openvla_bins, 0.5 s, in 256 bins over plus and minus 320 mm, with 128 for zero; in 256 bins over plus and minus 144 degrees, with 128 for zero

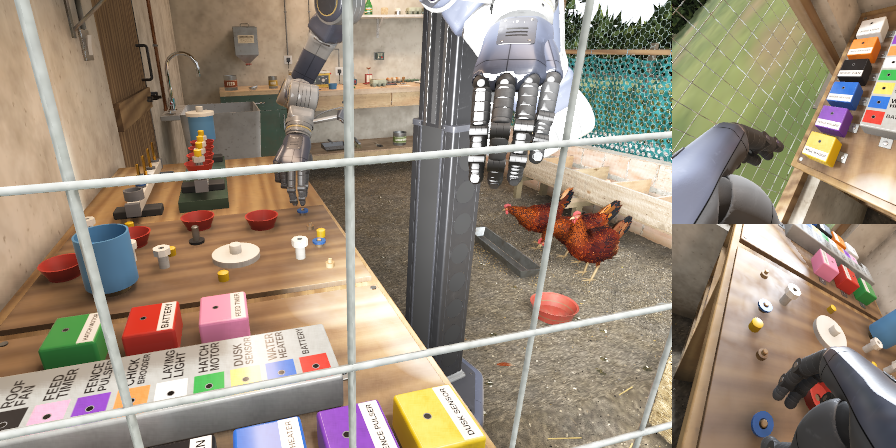R -79 -64 1003, 2 92 38, -17 38 -91, 34, tips 15 22 124, 24 71 125, 6 71 126, -10 40 66, -22 39 59. L 160 -70 458, 3 93 38, 38 -36 85, 96, tips 15 12 123, 21 -106 124, 4 -106 125, -13 -107 122, -28 -104 102. Base. Camera 1221, -2 -93 -38

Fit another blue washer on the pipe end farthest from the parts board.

129 134 131 128 128 128 90 128 128 128 128 128 128 128 128 128 128 128 128 128 128 128 128 128 128 128 128 128 255 128 128 128 128 128 128 128 128 128 128 128 128 128 128 128 128 128 128
